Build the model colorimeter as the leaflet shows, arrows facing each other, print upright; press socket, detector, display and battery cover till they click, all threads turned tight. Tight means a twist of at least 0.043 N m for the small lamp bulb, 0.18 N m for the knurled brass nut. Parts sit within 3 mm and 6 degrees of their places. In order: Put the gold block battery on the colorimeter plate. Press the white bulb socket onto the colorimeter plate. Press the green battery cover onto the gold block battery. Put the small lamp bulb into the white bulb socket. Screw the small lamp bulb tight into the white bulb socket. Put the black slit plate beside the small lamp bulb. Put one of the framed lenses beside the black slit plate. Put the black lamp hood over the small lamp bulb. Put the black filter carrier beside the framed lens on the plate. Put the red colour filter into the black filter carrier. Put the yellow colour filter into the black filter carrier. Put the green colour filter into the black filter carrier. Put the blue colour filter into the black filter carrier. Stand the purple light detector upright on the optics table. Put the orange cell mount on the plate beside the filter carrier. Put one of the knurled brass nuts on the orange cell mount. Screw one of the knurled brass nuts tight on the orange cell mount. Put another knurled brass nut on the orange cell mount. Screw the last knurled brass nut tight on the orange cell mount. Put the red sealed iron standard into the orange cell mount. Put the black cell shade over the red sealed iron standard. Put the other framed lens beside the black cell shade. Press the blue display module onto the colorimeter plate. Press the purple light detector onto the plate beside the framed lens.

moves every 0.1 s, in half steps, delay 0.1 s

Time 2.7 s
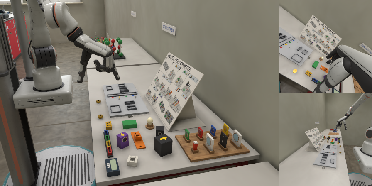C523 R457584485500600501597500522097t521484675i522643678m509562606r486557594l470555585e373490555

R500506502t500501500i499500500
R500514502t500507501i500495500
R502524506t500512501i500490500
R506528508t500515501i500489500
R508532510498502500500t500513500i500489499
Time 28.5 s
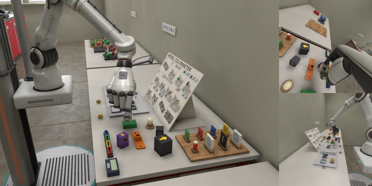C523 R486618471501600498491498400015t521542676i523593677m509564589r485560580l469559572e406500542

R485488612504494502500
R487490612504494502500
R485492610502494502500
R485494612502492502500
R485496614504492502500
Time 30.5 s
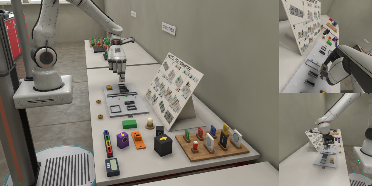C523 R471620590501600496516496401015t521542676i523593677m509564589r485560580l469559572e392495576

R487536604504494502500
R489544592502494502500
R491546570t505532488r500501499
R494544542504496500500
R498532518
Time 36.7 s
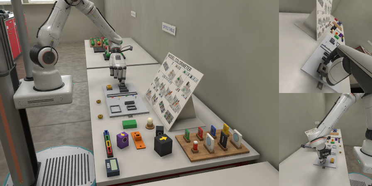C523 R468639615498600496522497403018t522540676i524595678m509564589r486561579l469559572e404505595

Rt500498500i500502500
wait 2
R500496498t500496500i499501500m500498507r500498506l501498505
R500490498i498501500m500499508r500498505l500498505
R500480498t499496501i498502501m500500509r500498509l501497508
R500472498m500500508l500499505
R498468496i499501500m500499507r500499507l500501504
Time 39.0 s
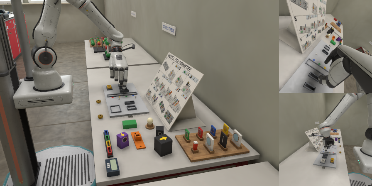C523 R474629576498600499522499402035t521527677i521606678m509562605r486558594l470556585e395495574

R513498392498502498500
R513498392498502498500
R513500392498502498500
R513500392498502498500
R515500392
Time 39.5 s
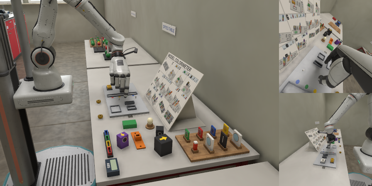C523 R478629547498600500520501402035t521527677i521606678m509562605r486558594l470556585e393494565

R515500392498502498500
R515502392
R515502392
R515502392496502498500
R513504392
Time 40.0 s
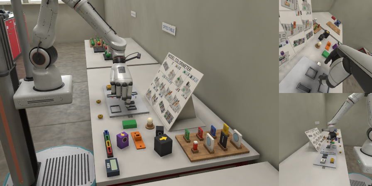C523 R482630521499600501520501402035t521527677i521606678m509562605r486558594l470556585e396494560

R513506394498502498500
R513506400498502496500
R513508408
R511512430498502498500
R506512454
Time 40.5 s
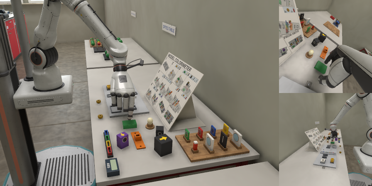C523 R485632495500600502519502402035t521527677i521606678m509562605r486558594l470556585e402497551

R502506478
hold
hold
hold
hold
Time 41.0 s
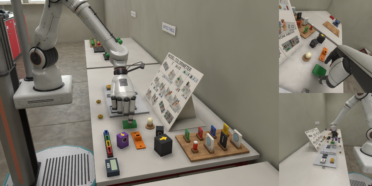C523 R486634491500600501518501402035t521527677i521606678m509562605r486558594l470556585e404499548

hold
R500500502
hold
R500498502
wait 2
R500506500
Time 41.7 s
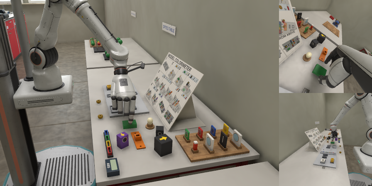C523 R486634491500600501518501402035t521527677i521606678m509562605r486558594l470556585e404499548

R500516502498502500500
R502524502
R502524502
R500522502500502500500
R498518502t500503500i500498500
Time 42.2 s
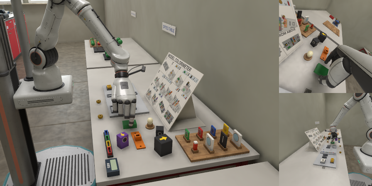C523 R487639491500600500517500401035t521527677i521606678m509562605r486558594l470556585e409501547

R498512500t500504500i500496500
R498508500t501516498i501485498m500500497r500500497l500500497
Rt500501500i500499500m500500501r500499500l500499500
Rt500497500i500502500l500500501
Ri499505501r500500502
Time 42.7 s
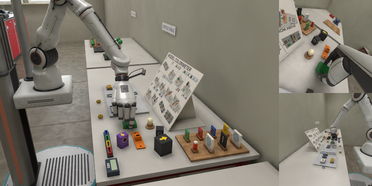C523 R487642491500600500516500401022t522536676i522598677m509562603r486557592l470555583e410502546

Rt500505500i500495500
Ri500493500
Rt500513498i501487498m500500498r500500498l501500498
Rt502526493i503475493m500499495r500500496l501500496
Rt503536488i505466488r500500496
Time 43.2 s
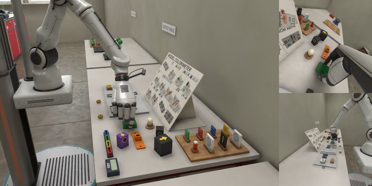C523 R487642491500600500516500401020t521537676i522596678m509562604r486557593l470556584e410502547

Rm500500495r500500496l501501496
R500496500t503535489i505465488m500500495r500500496l501501496
R500490500m500500495r500500496
R498482500m500500496r500501496l500501497
R498476502t504535488m500500496r500501496l500501497
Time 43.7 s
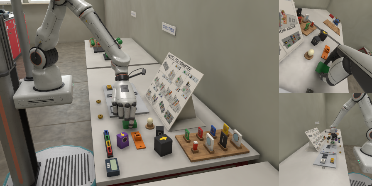C523 R487641491500600500516500401018t521539676i521595678m509561596r486557587l470557578e410501547

R498478502m500500496r500501496l500501497
hold
Rm500501497r499501497l500501498
hold
Rm500502498r499502498l500501499
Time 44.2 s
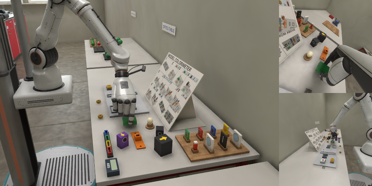C523 R487637491500600500516500401018t521539676i521596678m510562590r486558580l469559573e407500548

R494492512500504500500
R488482532500512500500
R481476558500522500500r500502499
R473480580500530500500
R469484594500536500500
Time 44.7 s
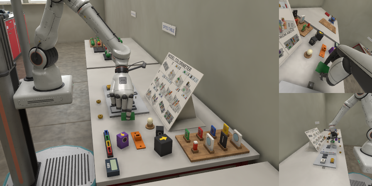C523 R483633502501600499501499400019t521539676i521596678m510563589r486561579l469559572e404498553

R467488598502538500500
R467492598502538502500
R467494598502536502500
R467496598504536502500
R467496596504538502500
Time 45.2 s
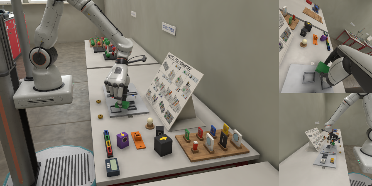C523 R475631526502600498470499404019t521539676i521596678m510563589r486561579l469559572e404497560

R467496596504538502500
R467498598504536502500
R467498598504538502500
R467498596504538502500
R467498596504536502500
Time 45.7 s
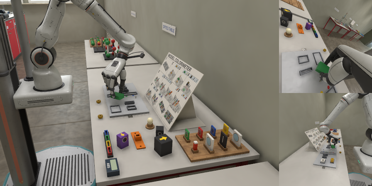C523 R466630554501600498436499423019t521539676i521596678m510563589r486561579l469559572e406499569

R467500596504536500500
R467500598506538500500
R467500596506538500500
R467500596504538500500
R467502596504538502500
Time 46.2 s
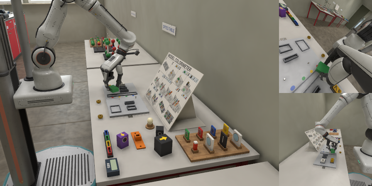C523 R457630580502600498414501449019t521539676i521596678m510563589r486561579l469559572e408500575

R469502594504536502500
R469504588504534500500
R473506574504530500500
R481506554504522500500
R490504532504512500500
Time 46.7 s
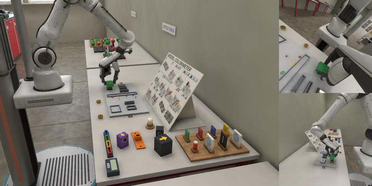C523 R450632600501600498403501474019t521539676i521596678m510563589r486561579l469559572e409502580

R494502512504506500500
R498500500504502500500
hold
hold
R498498498502500500500
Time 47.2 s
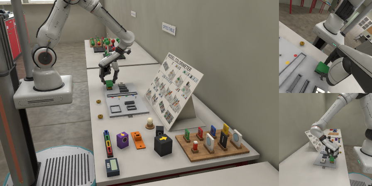C523 R450632603501600499403501477019t521539676i521596678m510563589r486561579l469559572e409502581

hold
R498504500
R498508500
R498510500
R498510500500502500500
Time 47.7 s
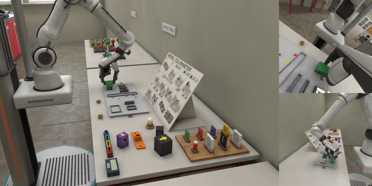C523 R450633604501600500403501478019t521539676i521596678m510563589r486561579l469559572e409502581

R498510500
R498510498
R498508498
R498508498
R498510498
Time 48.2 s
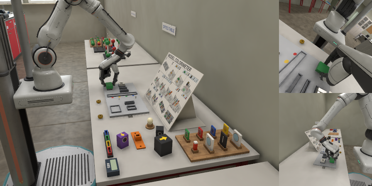C523 R449636604501600500402501478019t521539676i521596678m510563589r486561579l469559572e411503582

R498510498
R498498498
hold
hold
hold
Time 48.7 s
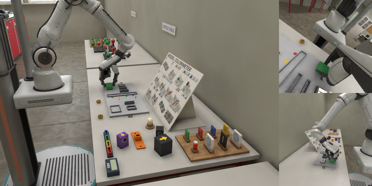C523 R449637604501600500402501478019t521539676i521596678m510563589r486561579l469559572e411504582

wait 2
Rt503534488i506465487
hold
R500496498
R500494498498498498500
hold
R498500500
R498502498
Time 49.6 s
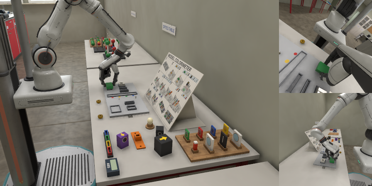C523 R449636604502600499403502478019t521539676i521596678m510563589r486561579l469559572e411503582

R498502498
R500500498
R500500500
hold
R498500500
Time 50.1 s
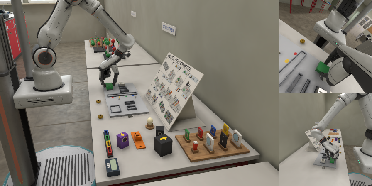C523 R449637604502600499403501478019t521539676i521596678m510563589r486561579l469559572e411504582

hold
R498500498
hold
R498500496
hold
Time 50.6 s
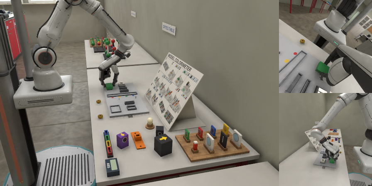C523 R449637604502600499403502478019t521539676i521596678m510563589r486561579l469559572e411504582

R500498498
hold
hold
hold
R498502500
R498506500
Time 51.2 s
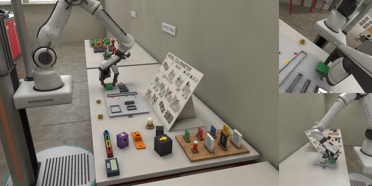C523 R449637604502600499403502478019t521539676i521596678m510563589r486561579l469559572e411504582

R500508498
R500508498
R498506498
R500498498
hold
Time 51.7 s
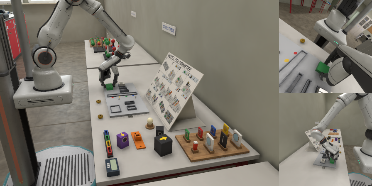C523 R449638604502600499403501478019t521539676i521595677m510563589r486561579l469559572e412504583

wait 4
Rt502536488i506464487
R498502500
R498506500t503537487
R500510498
R500514498
R500518498
R498522498
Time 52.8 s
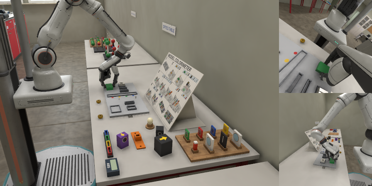C523 R449639604502600499403501478019t521539676i521595677m510563589r486561579l469559572e412504583

R500524500
R500528500
R500532500
R500500500
hold
hold
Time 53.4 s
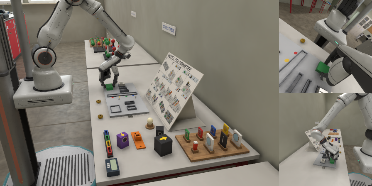C523 R449639604502600499403501478019t521539676i521596677m510563589r486561579l469559572e412504583

hold
hold
hold
R498502500
hold
R498500500
hold
hold
R500498500
hold
R498496500
R498494500
R498498498
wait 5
Rt503532490i505469490
R500498500t501514497i502487497
Rt500499500i500501500
Rt500499500
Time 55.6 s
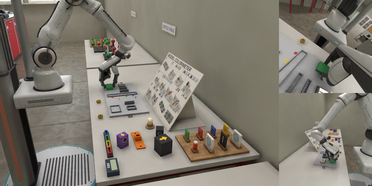C523 R449639604502600499403501478020t521538676i521596677m510563589r486561579l469559572e412504583

Rt500499500i500501500
Rt500498500i500501500
Rt500495500i500503500m500500501r500500501l500500501
R498500498t500493500i500506500m500499508r500499502l500500504
Rt500495500r500497509l501497507
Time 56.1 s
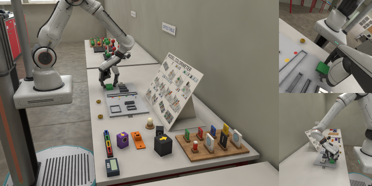C523 R449639604502600499403502477027t521533676i521600678m510563590r486561580l469559573e412504583

Ri500501500m499500509r500498506l501498505
Rm499500508r500496506l502497505
R498490498m500499507r500498505l501498504
R498480498l501499504
R500466498m500500502r500500503
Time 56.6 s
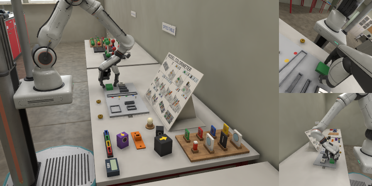C523 R449637604502600499403502477031t521530676i521603678m509561604r486556591l470555583e411503582

R500454498r500501502l500500502
R500452498r500501502l500500501
R498462500
R498478500
Rm500500501
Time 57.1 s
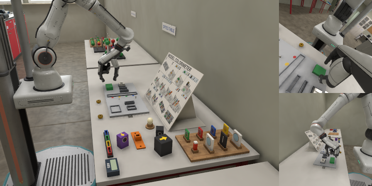C523 R449627604502600499403502477031t521530676i521603678m509562605r486557593l470555585e406500580

R500498498
hold
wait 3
R498500496
hold
hold
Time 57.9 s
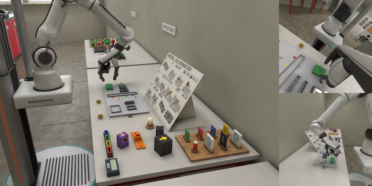C523 R449627603502600499403502478031t521530676i521603678m509561605r486557593l470555585e406500580

hold
B500498500
B502490500
B504476500
B507462500
B508451499
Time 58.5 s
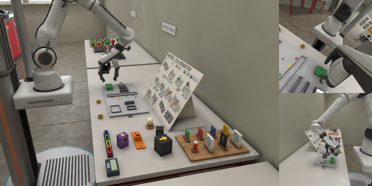C523 R451627600502600498403502477031t521530676i521603678m509561605r486557593l470555585e407500575

R500498498 B510445499
B510441499
B510441500
B510442499
B509450499
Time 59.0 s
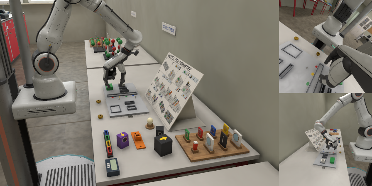C523 R463627571502600499403502478031t521530676i521603678m509561605r486557593l470555585e419500548

B507459499
B505472500
B503485500
hold
hold
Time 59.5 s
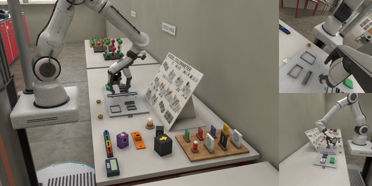C523 R471627553502600499402502478031t521530676i521603678m509561605r486557593l470555585e427500529

hold
hold
R502498494500498500500i500501500
R512494478500488500500t500504500i500496500
R524488458500476500500
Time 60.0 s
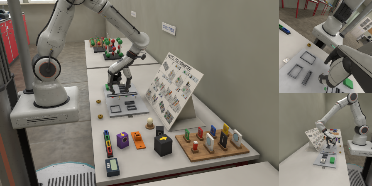C523 R471627553502600499403502477031t521530676i521603678m509561605r486557593l470555585e427500530

R538488436500464500500
R548492420500454500500t500503500i500497500
R555494412500450502500t502514497i502485497m500500497r500500497l501501497
R555496412498448500500t500502500i500497500m500501500r499500500l501500500
R557498412496448500500t501512497i501488497m500500497r500500498l500500498
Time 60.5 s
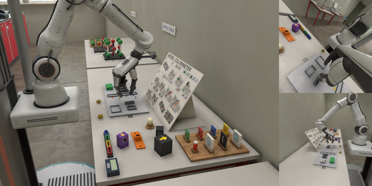C523 R482624536501600501416502446019t522538675i522595677m509561605r486557593l470555584e428500526

R555498412496448500500t499492502i499507502m500500502r500500502l500500502
R555498412496448498500
R555500410498448498500t499491502
R557500410498448498500
R555502412496448498500
